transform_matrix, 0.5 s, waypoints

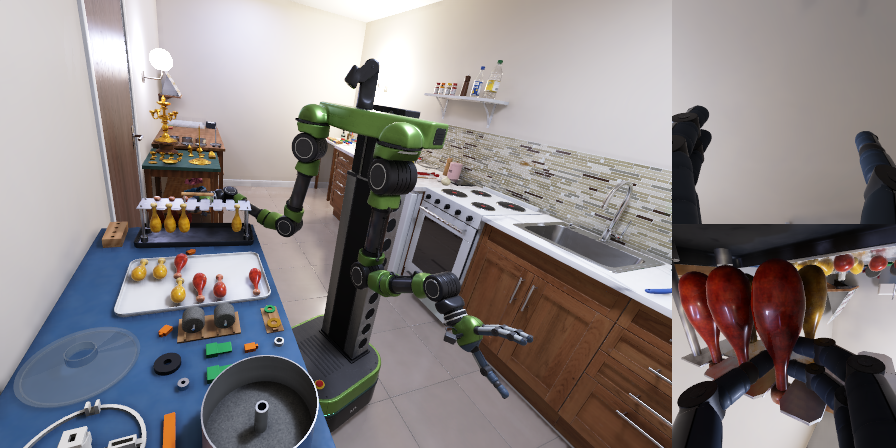R 489 -493 123, 79 62 -1, -62 79 -3, 11, tips 0 -16 144, 12 15 146, -12 7 146. L 192 730 168, 22 97 8, 2 8 -100, 126, tips 0 75 145, 12 -74 147, -12 -74 147. Base. Camera 864 795 652, -65 -66 -39, -75 65 15
right matrix: 0.014 -0.615 0.788 0.489 -0.028 0.788 0.615 -0.493 -1.000 -0.030 -0.006 0.123; gripper: 0.011; thumb: 0.000 -0.016 0.144; index: 0.012 0.015 0.146; middle: -0.012 0.007 0.146
left matrix: 0.976 0.018 0.218 0.192 -0.219 0.076 0.973 0.730 0.001 -0.997 0.078 0.168; gripper: 0.126; thumb: 0.000 0.075 0.145; index: 0.012 -0.074 0.147; middle: -0.012 -0.074 0.147
base: 0.000 0.000 0.000

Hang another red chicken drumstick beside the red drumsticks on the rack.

right matrix: 0.014 -0.615 0.788 0.489 -0.027 0.788 0.615 -0.493 -1.000 -0.030 -0.006 0.123; gripper: 0.018; thumb: 0.000 -0.021 0.145; index: 0.012 0.019 0.146; middle: -0.012 0.012 0.146
left matrix: 0.976 0.018 0.218 0.192 -0.219 0.077 0.973 0.730 0.000 -0.997 0.079 0.167
